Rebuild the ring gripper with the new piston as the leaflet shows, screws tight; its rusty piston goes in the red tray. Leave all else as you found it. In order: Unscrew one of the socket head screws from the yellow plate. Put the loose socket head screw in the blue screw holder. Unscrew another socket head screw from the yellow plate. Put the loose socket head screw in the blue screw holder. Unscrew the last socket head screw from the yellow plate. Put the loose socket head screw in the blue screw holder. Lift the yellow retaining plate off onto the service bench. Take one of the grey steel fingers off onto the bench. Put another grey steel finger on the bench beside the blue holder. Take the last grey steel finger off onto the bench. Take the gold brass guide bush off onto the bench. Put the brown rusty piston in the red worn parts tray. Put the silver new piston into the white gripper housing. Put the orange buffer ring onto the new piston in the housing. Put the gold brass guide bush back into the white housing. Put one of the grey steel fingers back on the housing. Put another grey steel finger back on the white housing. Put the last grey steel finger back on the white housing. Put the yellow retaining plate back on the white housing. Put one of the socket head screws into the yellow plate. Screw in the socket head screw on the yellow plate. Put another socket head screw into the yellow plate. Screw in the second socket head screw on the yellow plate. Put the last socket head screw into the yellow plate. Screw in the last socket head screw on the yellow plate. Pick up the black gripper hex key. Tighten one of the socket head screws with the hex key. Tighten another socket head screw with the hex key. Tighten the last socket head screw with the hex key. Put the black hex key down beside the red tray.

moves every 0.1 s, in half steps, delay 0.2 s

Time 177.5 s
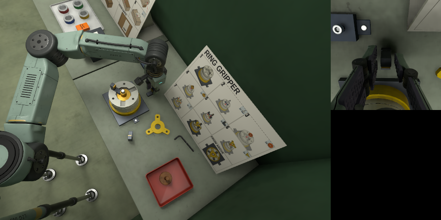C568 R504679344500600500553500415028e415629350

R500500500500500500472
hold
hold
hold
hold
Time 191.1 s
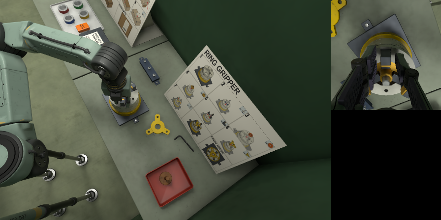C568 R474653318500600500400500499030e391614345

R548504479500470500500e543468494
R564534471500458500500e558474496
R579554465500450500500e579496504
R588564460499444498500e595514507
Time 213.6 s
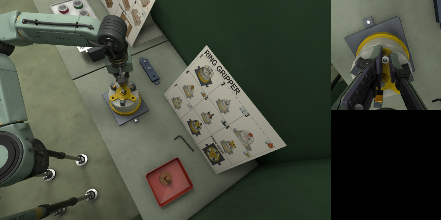C568 R474657341500600500600500501010e385613343

R497500499500618500500e502510503
R498500501501614502500e501504502
R498500501501616502500e503500501
R498500501500616500500e498492497
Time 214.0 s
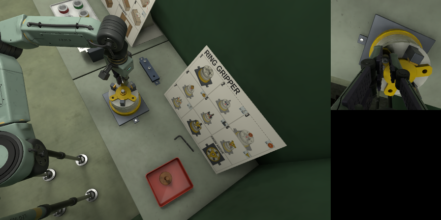C568 R474657341500600500566500425010e386617345

R498500501500616500500e499496498
R499500503500616500500e500498500
R499500503500616500500e501504502
R499500503502614499500e502498499
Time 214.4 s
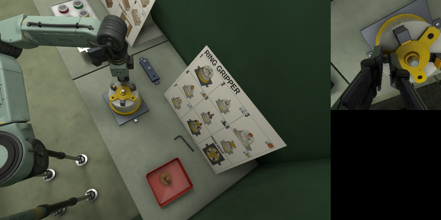C568 R473657341500600499485499401010e385617345

R499500503502616499500e501506502
R501500502502616499500e500498500
R501500502502618499500e500500500
R501500502502616499500e498492497
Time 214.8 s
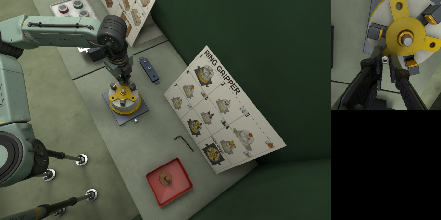C568 R473657341500600499415499447010e386617345

R501500502502614499500e500502500
R501500502502616499500e499496498
R503500501500616500500e501504502
R503500501500616500500e497498499
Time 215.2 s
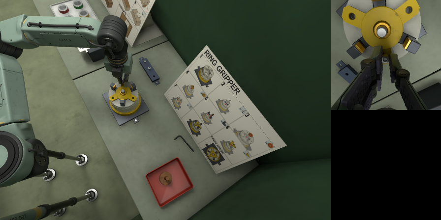C568 R473657341500600500404500529010e385617345

R503500501499616498500e501506502
R502500499499614498500
R502500499500590500500e510534513
R502500499500542500500
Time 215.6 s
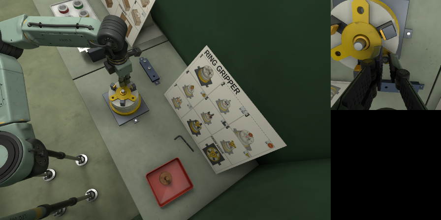C568 R473657341500600500461500592010e386620346

hold
hold
R502500499499500498510
R502500499499500498509
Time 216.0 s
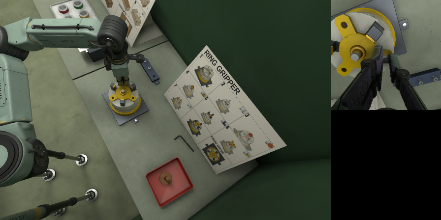C568 R473657341500600500479500598010e387622347

R502500499500498500500
hold
R500500500500492500500
R500500500500452500500e491480493
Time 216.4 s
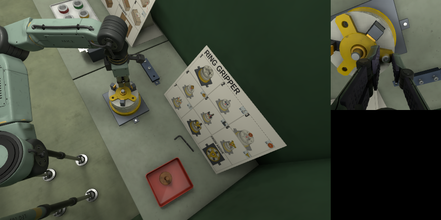C568 R474657341500600500478500598019e387622347

R500500500500410500500e487462487
R497500499500390500500e487456482
R498500501500386500500e486456480
R500500500499384498500e490454478
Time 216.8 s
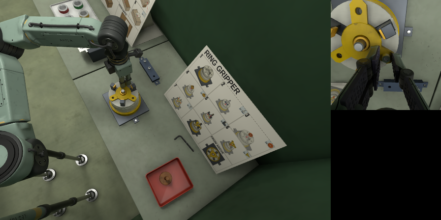C568 R473657341500600500430500571019e385615344

R500500500499384498500e495472487
R500500500500384500500e497488495
R500500500500384500500e501502502
R500500500500384500500
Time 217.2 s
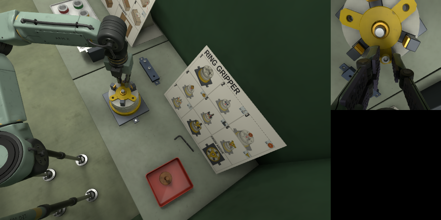C568 R473657341500600500400500494019e384609341

R502500499500384500500e500498500
R500498500500384500500
R500500500499386498500e500504500
R500500500500386500500e499508503
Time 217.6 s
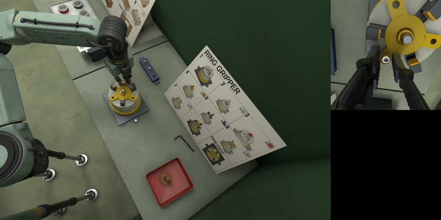C568 R473657341500600500440500420019e384608341

R500500500500384500500e501502502
R500500500500384500500e501502502
R500500500500384500500e499498498
R500500500500384500500e501504502
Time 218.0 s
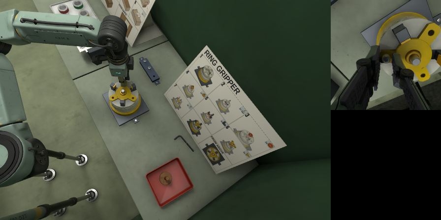C568 R473657341500600500522500402019e384609341

R500500500500382500500e500500500
R500500500499388498500e500500500
R500500500499384498500e501504502
R500500500500382500500e500500500
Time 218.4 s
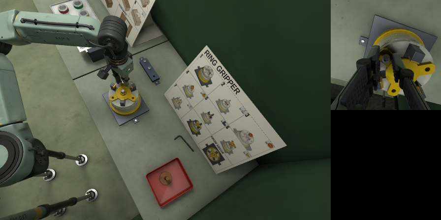C568 R473657341500600500588500452019e384609341

R500500500500394500500e502506503
R500500500500434500500e501514506
hold
R500500500500496500500
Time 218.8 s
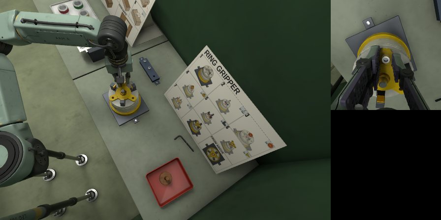C568 R473657341500600500598500522019e384610342

hold
R500500500
R500500500500500500481
hold
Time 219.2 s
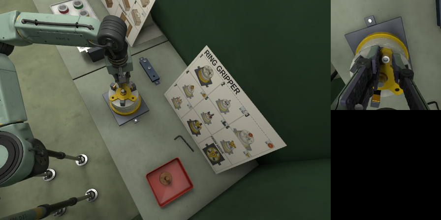C568 R473657341500600500597500524019e384610342

R500500500
hold
hold
hold
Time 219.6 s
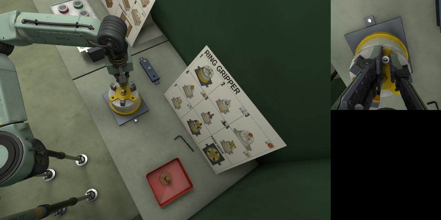C568 R474657341500600500597500524010e384610342

R498500501500508500500
R498500501500548500500
R498500501500592500500e507538517
R498500501500612500500e509536516
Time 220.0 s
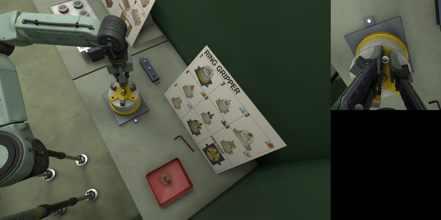C568 R474657341500600500600500510009e384613343

R498500501500614500500e503512505
R498500501500616500500e502508503
R498500501500616500500e500500500
R498500501500614500500e501504502
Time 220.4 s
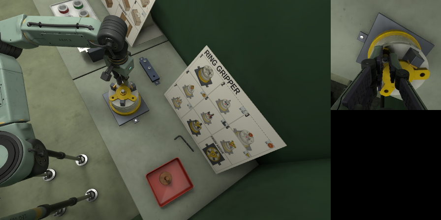C568 R474657341500600500573500432009e386617345

R498500501502616499500e499496498
R499500503502618499500e501506502
R499500503500614500500e502498499
R501500502500616500500e498492497
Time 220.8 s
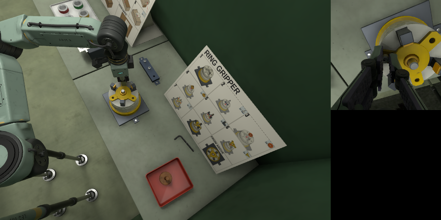C568 R473657341500600500497500400009e385618345

R501502502502614499500e499496498
R501502502502614499500e500500500
R501502502502618499500e500500500
R501502502502618499500e500500500
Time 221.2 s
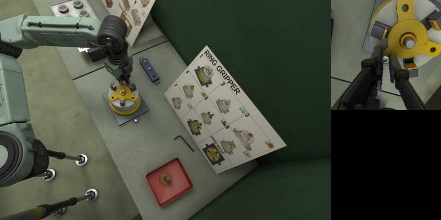C568 R473657341500600500422500437009e385617345

R501502502500616500500e500500500
R503502501500616500500e501504502
R503502501500616500500e501504502
R503502501500614500500e498502501
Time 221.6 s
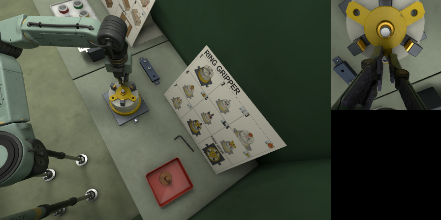C568 R473657341500600500402500519009e386617345

R502502499499616498500e498504501
R502502499499614498500e504520507
R502502499500608500500e509530511
R502502499500566500500
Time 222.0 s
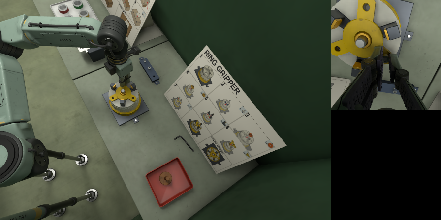C568 R473657341500600500451500587009e386619346

R502502499500524500500
hold
hold
R501502497500498500510
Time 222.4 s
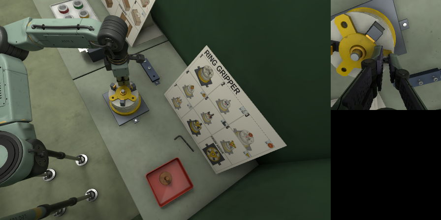C568 R473657341500600500479500598009e387622347

hold
hold
R500500500
R500500500499492498500
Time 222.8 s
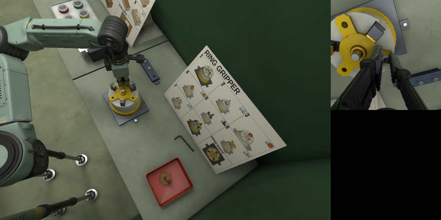C568 R473658341500600500478500598019e387622347

R500500500499452498500e493480492
R500500500500410500500
R498498501500388500500e490456483
R500500500500384500500
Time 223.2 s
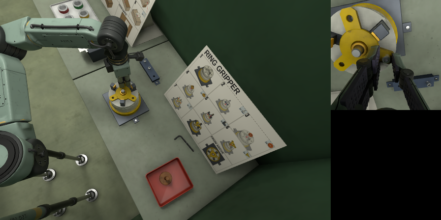C568 R473658341500600500447500585019e386618345

R500500500500384500500e490450478
R500500500500384500500
R500498500500382500500e497480490
R500500500499384498500e498504501
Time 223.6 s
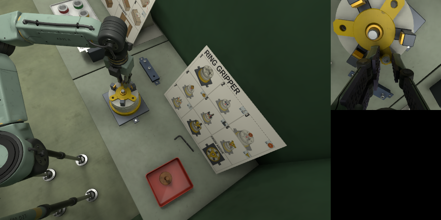C568 R473658341500600500401500515019e384609341

R500500500499384498500e498502501
R500500500500386500500e502506503
R500500500500384500500
R500500500500386500500e503502501
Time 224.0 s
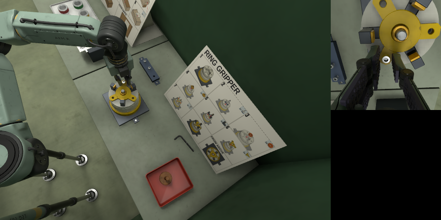C568 R473657341500600500425500434019e384609341

R500498500498382501500e502504503
R500500500498384501500e501502502
R500502500500384500500e501504502
R502500499500384500500e499498498
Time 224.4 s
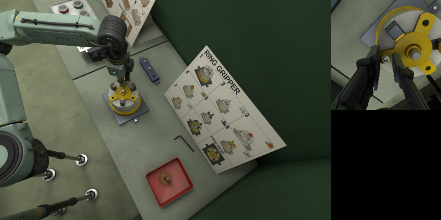C568 R473657341500600500500500400019e384609341

R502500499500386500500e501502502
R500500500500386500500e500500500
R500500500500384500500e498502501
R498500501500384500500e498494497
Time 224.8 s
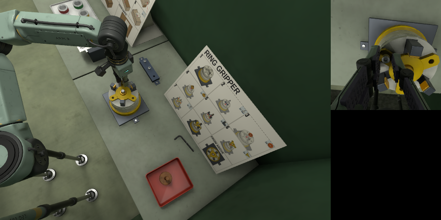C568 R473658341500600500576500435019e384609342

R500500500500386500500e499496498
R500500500500392500500e499498498
R500500500500430500500
hold
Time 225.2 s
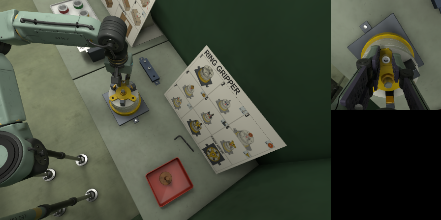C568 R473657341500600500599500514019e384608341

hold
hold
R500500500500500500481
hold
hold
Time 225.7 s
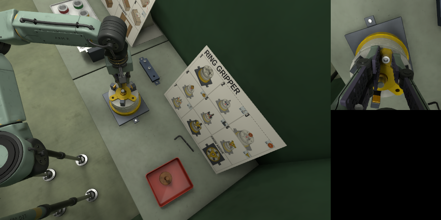C568 R473657341500600500597500524019e384608341

hold
hold
hold
hold
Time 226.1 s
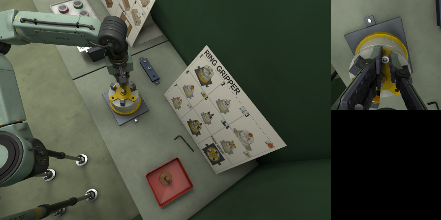C568 R474657341500600500597500524010e384608341

hold
R497500499500526500500
R497500499500572500500
R497500499500604500500
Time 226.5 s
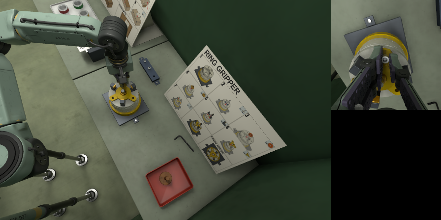C568 R474657341500600500598500517010e384609341

R498500501500616500500e509548520
R498500501500618500500e504518507
R498500501500618500500e502508503
R498500501500616500500e500498500
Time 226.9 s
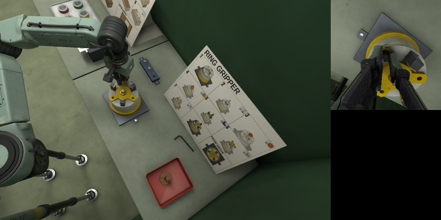C568 R474657341500600500580500441010e385617345

R498500501500614500500e501504502
R499500503500616500500e499498498
R499500503502618499500e503504501
R499500503502616499500e500500500
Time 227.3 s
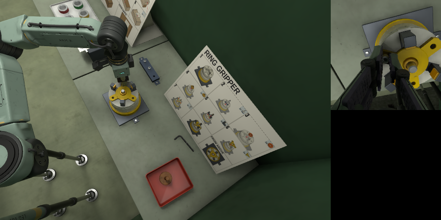C568 R473658341500600499507499400010e385617345

R501500502502616499500e500500500
R501500502502616499500e498490497
R501500502502618499500e500500500
R501500502502618499500e499496498
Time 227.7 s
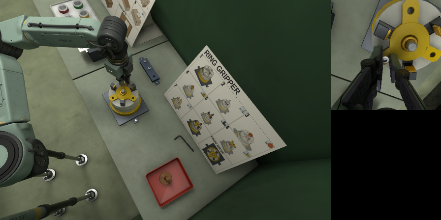C568 R473658341500600500430500429010e385617345

R501500502500616500500e504504502
R503500501500614500500e500498500
R503500501502614499500e501504502
R503500501502614499500e499498498
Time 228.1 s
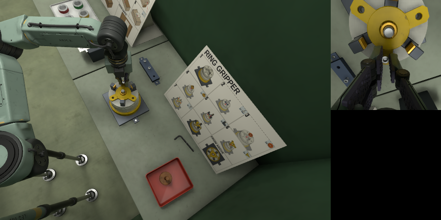C568 R473658341500600500400500509010e385617345

R503500501500616500500e501504502
R502500499500616500500e499496498
R502500499500616500500e502508503
R502500499499590498500
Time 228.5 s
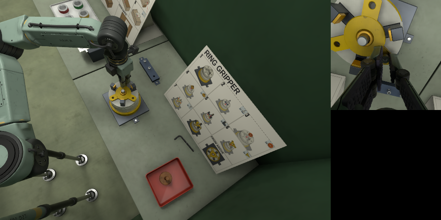C568 R473658341500600500441500581010e386617345

R502502499499546498500
R502502499500514500500
hold
hold
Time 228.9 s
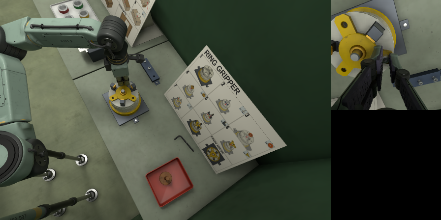C568 R473658341500600500479500598010e386621346

R500500500500500500500
hold
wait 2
R500500500500498500510
hold
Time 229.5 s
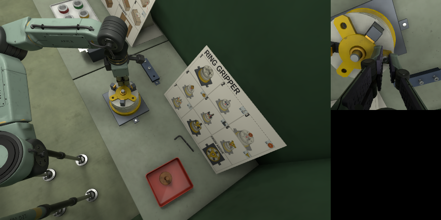C568 R473658341500600500480500598010e387621346

hold
hold
R500492500
R502472499499498498500
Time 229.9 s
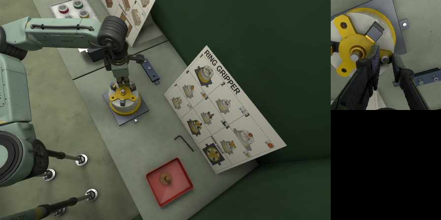C568 R473658341500600500479500598020e387621346

R504462502499490498500
R510472513500470500500e510472494
R520492526500446500500e515468494
R528512537500420500500e520472495
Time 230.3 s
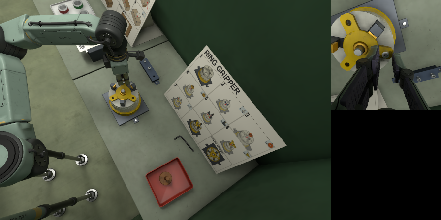C568 R474652342501600500473500596020e388617346

R535522544500402500500e526476496
R537526548500392500500e528478497
R538528549500390500500e531480498
R537528550502392499500e534484499
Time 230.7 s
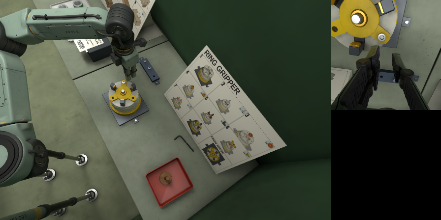C568 R480654350500600500422500563020e393612345

R537528548502394499500e535490500
R537526548502394499500e540512509
R538528549502392499500
R536530549500394500500
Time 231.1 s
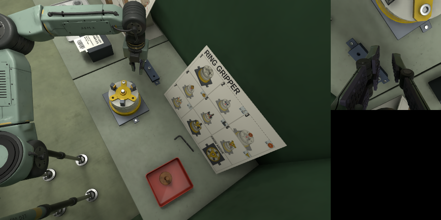C568 R488660360500600500401500486020e402611345

R533530544502396499500e539502503
R528534537502400499500e535500500
R524540530502416499500e529506502
R517544520502456499500e517518506
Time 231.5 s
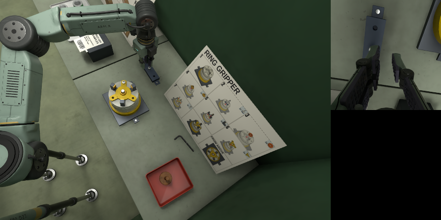C568 R496667370500600500440500420020e410612346

R510546513e509520507
R504544507500498500500
R501534502500500500500
R500516500
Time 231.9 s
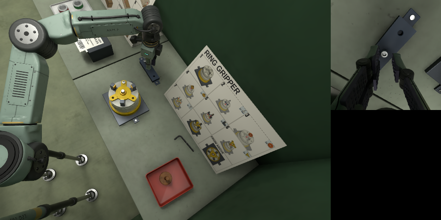C568 R499676374500600500466500406020e413617347

R500504500
hold
hold
R499500498500500500481
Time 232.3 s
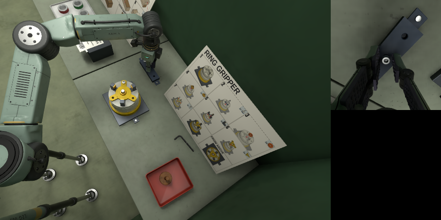C568 R499680374500600500466500406020e413618348

R497498499
hold
hold
hold
R500496500
